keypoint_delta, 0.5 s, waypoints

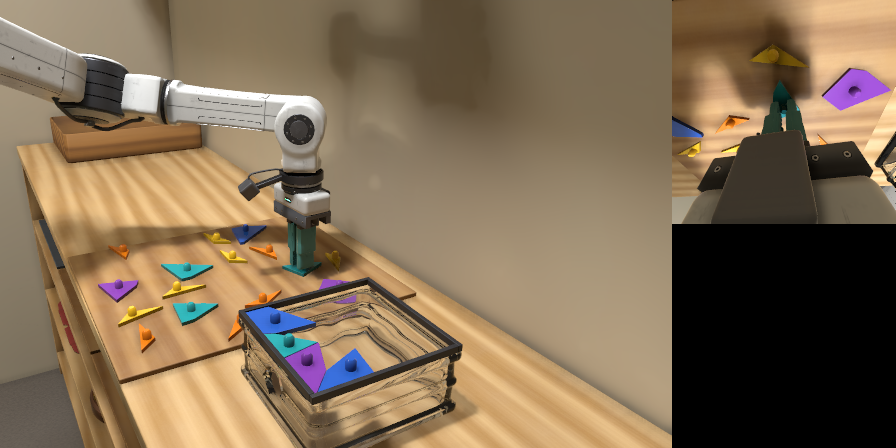R -49 409 881, 0 100 0, 59 0 -81, 11. Base. Camera 440, 1 37 93, 100 -2 0

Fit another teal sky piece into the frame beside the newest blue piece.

R507460480506499491492499508 B500500500
